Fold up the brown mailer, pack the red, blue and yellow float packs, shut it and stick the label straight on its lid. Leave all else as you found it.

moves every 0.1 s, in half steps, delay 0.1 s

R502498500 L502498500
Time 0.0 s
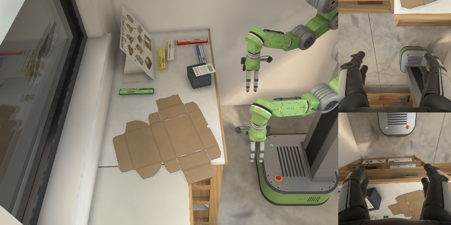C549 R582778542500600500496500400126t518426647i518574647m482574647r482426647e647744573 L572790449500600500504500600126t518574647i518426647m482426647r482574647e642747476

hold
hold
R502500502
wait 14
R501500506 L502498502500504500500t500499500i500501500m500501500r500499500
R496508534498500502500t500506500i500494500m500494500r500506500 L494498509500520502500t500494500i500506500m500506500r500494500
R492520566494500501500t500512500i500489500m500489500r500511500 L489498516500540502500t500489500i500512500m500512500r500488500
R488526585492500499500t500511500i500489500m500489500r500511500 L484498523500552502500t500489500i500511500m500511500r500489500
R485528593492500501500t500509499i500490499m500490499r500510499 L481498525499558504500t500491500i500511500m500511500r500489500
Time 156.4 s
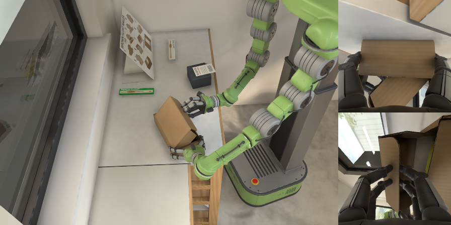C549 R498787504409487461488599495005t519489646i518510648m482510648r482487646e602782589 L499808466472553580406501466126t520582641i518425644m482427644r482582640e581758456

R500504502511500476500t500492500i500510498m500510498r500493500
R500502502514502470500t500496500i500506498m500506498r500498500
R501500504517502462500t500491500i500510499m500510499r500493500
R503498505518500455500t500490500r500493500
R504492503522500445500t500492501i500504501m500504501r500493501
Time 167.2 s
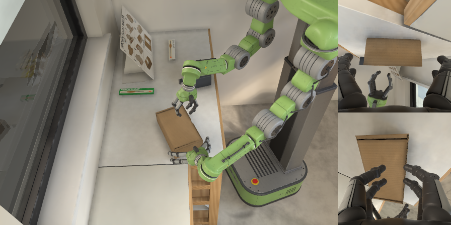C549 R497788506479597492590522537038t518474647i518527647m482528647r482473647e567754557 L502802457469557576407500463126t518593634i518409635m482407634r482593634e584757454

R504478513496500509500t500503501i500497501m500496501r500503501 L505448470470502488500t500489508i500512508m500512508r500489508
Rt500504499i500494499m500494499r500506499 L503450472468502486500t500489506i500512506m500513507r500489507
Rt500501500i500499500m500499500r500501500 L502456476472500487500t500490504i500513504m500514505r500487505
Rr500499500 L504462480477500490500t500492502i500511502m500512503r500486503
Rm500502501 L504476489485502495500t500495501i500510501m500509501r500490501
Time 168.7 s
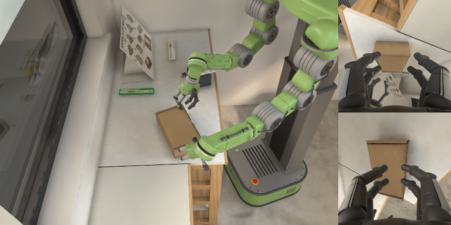C549 R498783509472595489588531536029t518478646i518522647m482522646r482478646e571755560 L504787447479582553407500463066t518547647i518465647m482464647r482536647e582747455

Lt500490500i500512500m500512500r500488500
Lt500488500i500512500m500512500r500488500
Lt500488500i500511500m500512500r500487500
Lt500487500i500505500m500505500r500494500
Lt500487500i500504500m500505500r500495500
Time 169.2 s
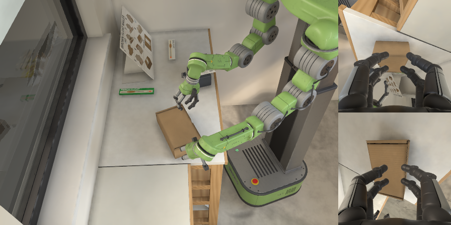C549 R498783509472595489588530536029t518478646i518522647m482522646r482478646e571755560 L504787447479582553407500463034t518531647i518481647m482480647r482520647e582747455

Lt500490500i500501500m500501500r500498500
Lt500496498i500509497m500509497r500491497
R502500502500500502500 L500498502t500498500i500501500m500501500r500499500
R520504514493500515500 L493494507490500498500t500496499i500503499m500503499r500496499
R546510527486500530500 L483490513478498498500t500489496i500511495m500511495r500488495
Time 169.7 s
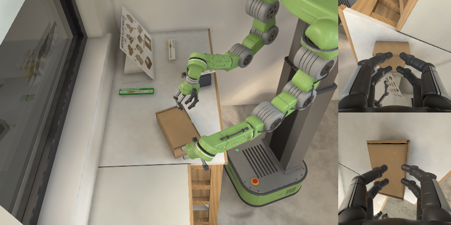C549 R498783509470595488588533536029t518478646i518522647m482522646r482478646e575757562 L504787446479583552407500463014t518517646i518488646m482487646r482512646e581746456

R562512538484502542500 L480486519472498499500t500498501i500498501m500499501r500502501
R568512541481502547500 L480486521469500500500t500502502r500506502
R568514541479500547500 L478486518469500500500t500504502
R568516541481500547500 L477488516470500499500m500497501
R566516539481500549500 L477492514472500499500
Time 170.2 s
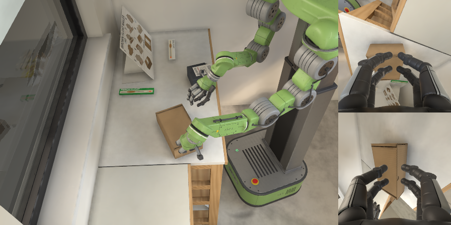C549 R514786518436572475567569527029t518478646i518522647m482522646r482478646e605769591 L498784450480594529407491464012t518514647i518486647m482487647r482514646e577747463

R564516538479500549500 L481494513476498500500
R557514533482498541500 L490494508486498499500
R548510525486498534500
R530506514492498521500
R512502502496498509500
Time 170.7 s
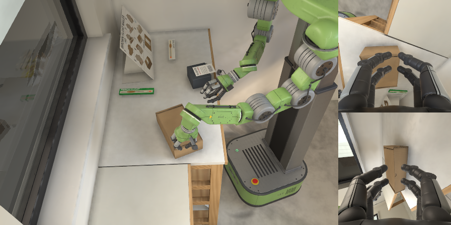C549 R528789527415540466537592515029t518478646i518522647m482522646r482478646e609764620 L494783452480597515407487465013t518515646i518486647m482486647r482514647e576747466

R502500498e496516501
Re496516497
hold
Re498516500
Re498516498
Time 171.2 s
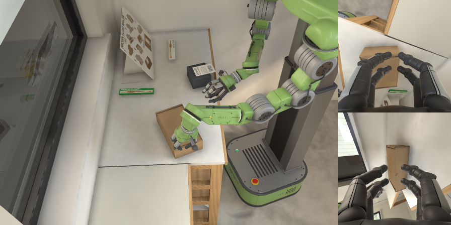C549 R528789527414538465535593514029t518478646i518522647m482522646r482478646e609765621 L494783452480597515407487464013t518515646i518486647m482486647r482514647e576747466

hold
hold
L502498498
hold
hold
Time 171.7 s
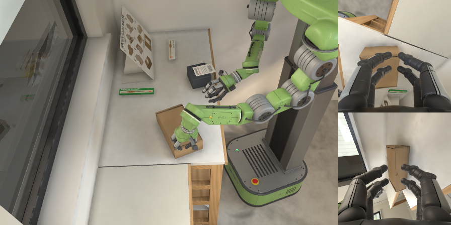C549 R528789527414538465535593514029t518478646i518522647m482522646r482478646e609766621 L494783452480597515407487464013t518515646i518486647m482486647r482514647e576747466

B499499499
B493493497
B485484493
B476474489
B469466485
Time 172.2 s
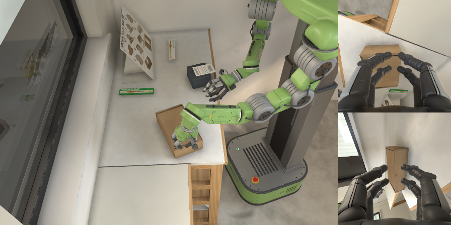C549 R530789532414538466535592514029t518478646i518522647m482522646r482478646e614766630 L495784458481597516407487466013t518515646i518486647m482486647r482514647e578747475

B463460482
B459457481
B458455480
B458455480
B460458481
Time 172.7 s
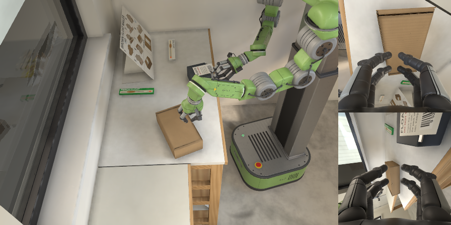C549 R545789569412537472536593511029t518478646i518522647m482522646r482478646e635766659 L505783497482597517405487473013t518515646i518486647m482486647r482514647e588747508

B464462483
B470468485
B477475489
L499502494500500500500 B486485493
B494494497
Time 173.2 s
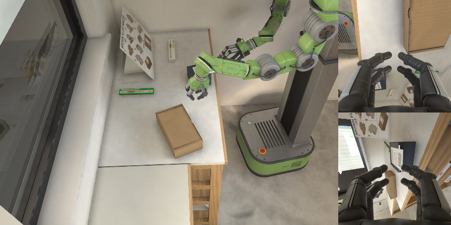C549 R558789596410537477536593509029t518478646i518522647m482522646r482478646e650766678 L514782527482597517403486478013t518515646i518486647m482486647r482514647e596747529

hold
hold
hold
hold
hold
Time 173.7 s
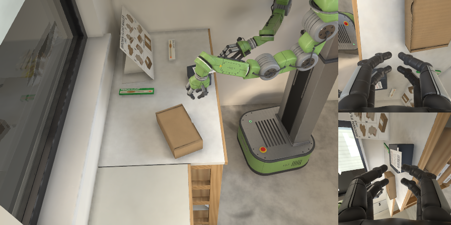C549 R557789595410538478537593509029t518478646i518522647m482522646r482478646e651766678 L513784526483597518403487478013t518515646i518486647m482486647r482514647e596747530

hold
hold
hold
R491516496497500514500i500499500
R482532497493502525500t500504499i500493498m500494499r500505499
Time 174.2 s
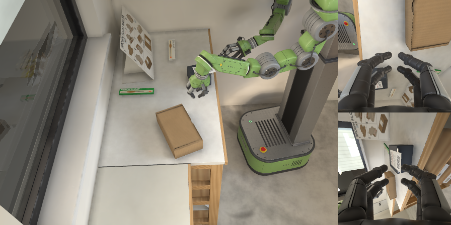C549 R557789596410536477535593509029t518478646i518522647m482522646r482478646e651767678 L513783527483597517403487478013t518515646i518486647m482486647r482514647e596747530

R480538496492500531500t500501500i500499500m500499500r500501500
R481538494492500531500t500504499i500493498m500494498r500506498
R475538491493500529500t500499501i500502501m500502501r500499501
R468536488493500527500m500502501
R461526489494500519500i500504501
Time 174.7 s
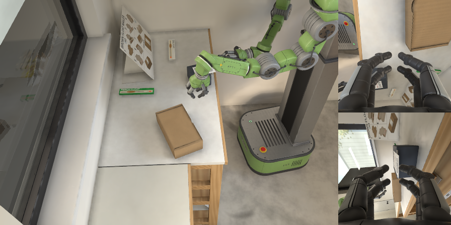C549 R550799594403508476508600502022t518480646i518518646m482519646r482481646e651774670 L513783527483597517403487478013t518515646i518486647m482486647r482514647e596748530

R461514489498500512500
R467504492499500506500
R474498495
R486498497
hold
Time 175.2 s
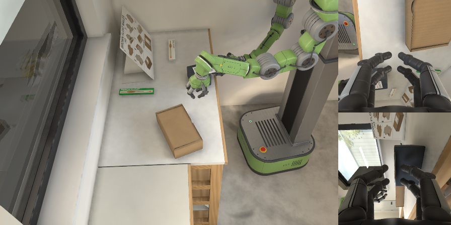C549 R541801592403500476500600500026t519479647i518521647m482521647r482479647e651778661 L513783527483597517403487478013t518515646i518486647m482486647r482514647e596748530

hold
Rt500503500i500497500m500497500r500503500
Rt500506500i500495500m500495500r500505500
Ri500495500m500495500r500506500
Rt500506500i500495500m500495500r500506500
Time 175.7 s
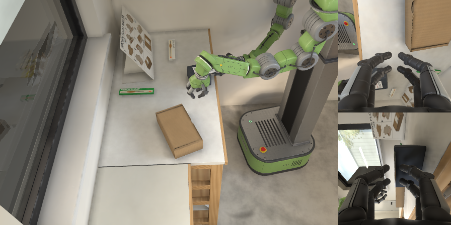C549 R541802592403500476500600500017t519484647i518517647m482517647r482484647e651778661 L513783527483597517403487478013t518515646i518486647m482486647r482514647e596748530

Rt500506500i500495500m500495500r500506500
Rt500506500i500495500m500495500r500506500
Rt500506500i500495500m500495500r500506500
Rt500506500i500495500m500495500r500506500
Ri500495500m500495500r500506500
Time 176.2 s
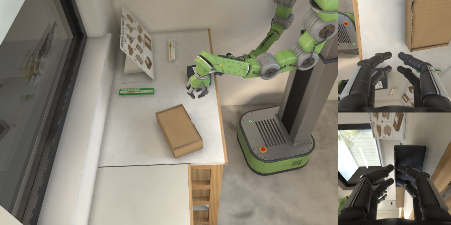C549 R541802592403500476500600500001t519493647i518510647m482510647r482492647e651778661 L513783527483597517403487478013t518515646i518486647m482486647r482514647e596747530

Rt500500499i500494500m500494500
Rt500505498i500495498m500495498r500506497
Rt500512495i500487493m500486493r500515492
Rt500518491i500479487m500479487r500523486
R502498500t500517490i500478487m500477486r500524485
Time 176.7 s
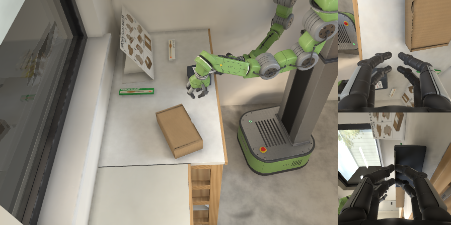C549 R541801592403500476500600500000t519495647i518506646m482506646r482495647e651778661 L513783527483597517403487478013t518515646i518486647m482486647r482514647e596747530

R506488501500500498500m500478487
R508474501501500496500t500516491r500523487
R509458504501500492500
R506446499502500490500
R496448477502500488500
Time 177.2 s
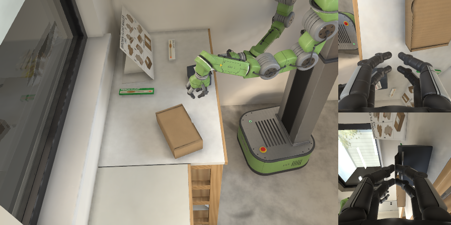C549 R542795592403505476505600501000t519496646i518506646m482506646r482495646e652776663 L513783527483597517403487478013t518515646i518486647m482486647r482514647e596748530

R482458452504502489500
R468472429504502491500
R459486413501502492500
R456492409501504494500
R459492413501504494500
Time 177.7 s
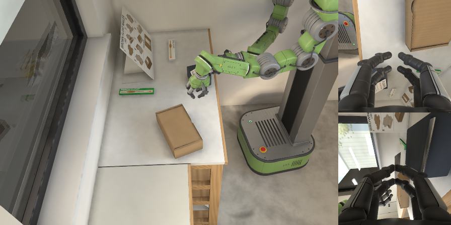C549 R532787573403514479514599503000t519496646i518506646m482506646r482495646e637780649 L513783527483597517403487478013t518515646i518486647m482486647r482514647e596748530

R468492429501502494500
R477494449
R489496474500500498500
R499498494500500498500
hold
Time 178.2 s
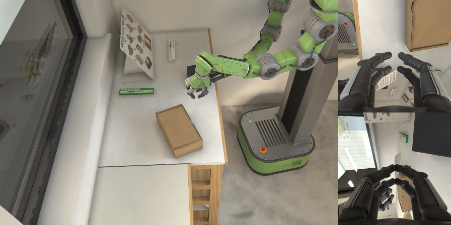C549 R526786561403517481517599504000t519496646i518506646m482506646r482495646e629781638 L513783526483597517403487478013t518515646i518486647m482486647r482514647e596748530

hold
hold
hold
B503502502
B511508507
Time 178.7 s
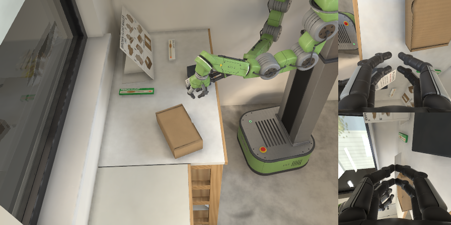C549 R527786561403517481517598504000t519496646i518506646m482506646r482495646e629781637 L513783526483597517403487478013t518515646i518486647m482486647r482514647e596748529

B522517513
B532525519
B540532525
B545536528
B546537529
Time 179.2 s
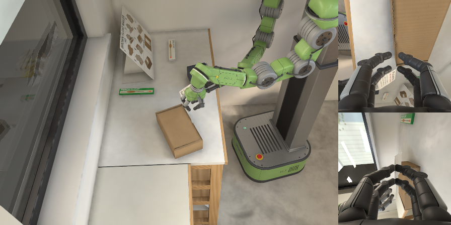C549 R516786537405517474517598505000t519496646i518506646m482506646r482495646e615781623 L505783502481597516405486472013t518515646i518486647m482486647r482514647e588748514

B544535528
B540532525
B533526521
B523518515
B512509507
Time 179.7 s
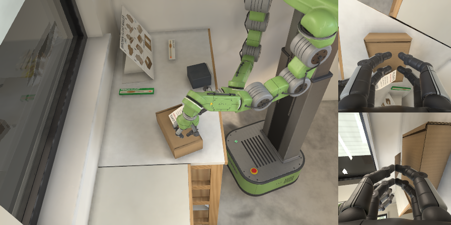C549 R503787501408518465516598507000t519496646i518506646m482506646r482495646e592781595 L496784464480597515408487462013t518515646i518486647m482486647r482514647e577748482

hold
hold
hold
hold
hold
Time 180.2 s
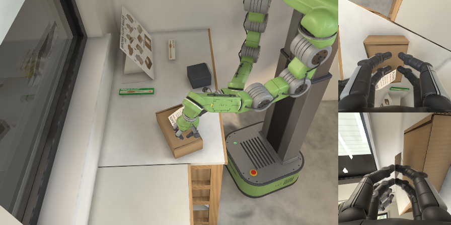C549 R504786501408517465516599506000t519496646i518506646m482506646r482495646e592781593 L496783465480597514408486462013t518515646i518486647m482486647r482514647e577748482

hold
hold
hold
hold
R500500502 L499498508i500501500m500501500r500499500
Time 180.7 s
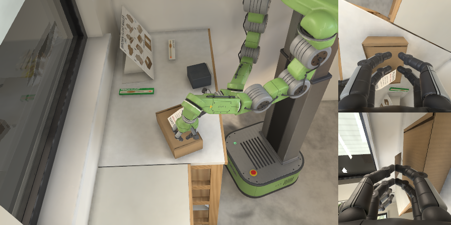C549 R503786500408517465516598506000t519496646i518506646m482506646r482495646e591781593 L496783464480597514408487462013t518515646i518486647m482486647r482514647e577748481

R482512497501500494500 L480498533495500495500t500498499i500503499m500503499r500497499
R469524494504500489500 L462500562491500492500t500491497i500513495m500513495r500487495
R470524495505500485500 L450500584490500490500t500499500i500502499m500502499r500498499
R482518497505500485500 L444498593488500490500t500494498i500510496m500510496r500490496
R492506499504500491500 L443494597486502489500t500502502i500495503m500496503r500504503
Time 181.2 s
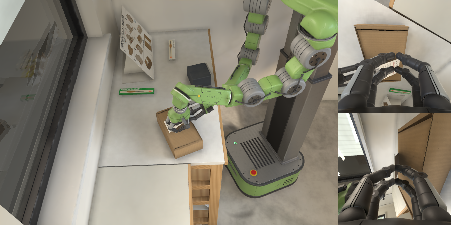C549 R497791499410526466525596509000t519496646i518506646m482506646r482495646e590781590 L487783478487599508408491463002t518510645i518493644m482492644r482508644e570744487

L446496594486502489500t500497499i500503499m500504499r500497499
L457496578489500492500t500503501i500494502m500495502r500505502
L470498555493500495500t500502501m500496501
L485498528i500495502
hold
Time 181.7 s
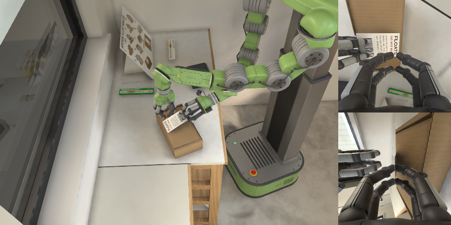C549 R497792499411529466527596510000t519496646i518506646m482506646r482495646e589780588 L475783498496600498407495465006t518511646i518489646m482489646r482511646e554732500

hold
hold
L502498500
hold
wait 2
R504498499
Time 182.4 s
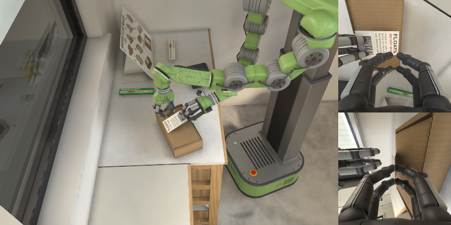C549 R497792499411529466527596510000t519496646i518506646m482506646r482495646e589780588 L475783498495600498407495465007t518511647i518488647m482489646r482512646e554733500

hold
hold
hold
R500500500 L510522490
R498498500 L520544477
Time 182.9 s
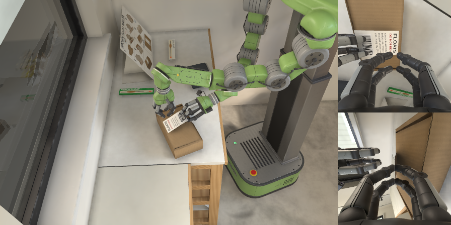C549 R497792499411529466527596510000t519496646i518506646m482506646r482495646e589780588 L475785498495600498407495465007t518511647i518488647m482489646r482512646e555734499

L523552474
L518546477
R502500500 L513538486
Rt500515492i500478487 L507526495
L504522501
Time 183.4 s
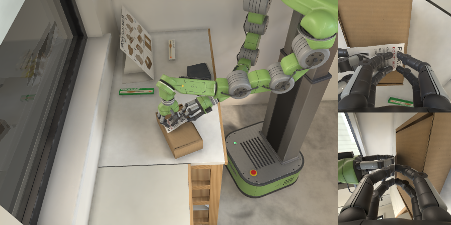C549 R497792499411529466527596510000t519496646i518506646m482506646r482495646e589780588 L479796493495600498407495465007t518511647i518488647m482489646r482512646e559741497

L504522501
L502522500
L504526501
L504536501
L504544501t500501500m500500501
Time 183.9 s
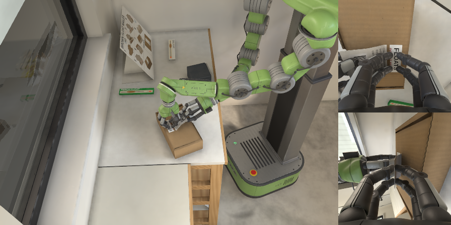C549 R497792499411529466527596511000t519496646i518506646m482506646r482495646e589780588 L479799493494600498407493465007t518511646i518488646m482488646r482512646e559743497

L504544501
Lt500498500i500502500m500502500r500497499
Lt500494498i500508498m500508498r500491497
Lt500489495i500515494m500515494r500484493
R496502499 Lt500488495i500516493m500517493r500483492
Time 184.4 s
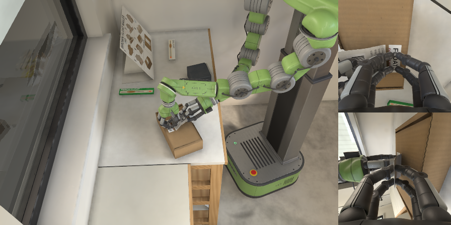C549 R497792499411529466527596510000t519496646i518506646m482506646r482495646e589780588 L478799492493600497407493465000t519507643i518494643m482494643r482506643e558743497

L512540502m500513495
Lm500512495
hold
hold
Rt500514492i500480489m500479488r500522487
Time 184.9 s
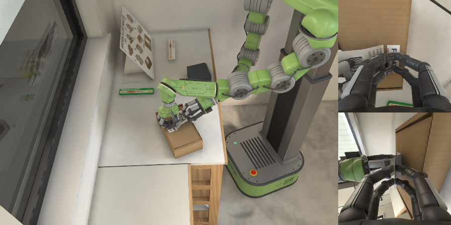C549 R497792499411529466527596510000t519496646i518506645m482506646r482495646e589780588 L478800492492600497407492465000t519506643i518495643m482494643r482505643e559743497

R498502500t500507496i500490495m500490495r500511494 Lt500492497i500510495m500511495r500488494
Rt500499500i500501500m500501500r500499500 Lt500492498i500510496r500488495
Rt500498500i500502500m500502500r500498500 Lm500510496r500489495
Rt500497500i500503500m500502500r500497500 Lt500493498i500509496
Rt500497500i500503500m500502500r500497500
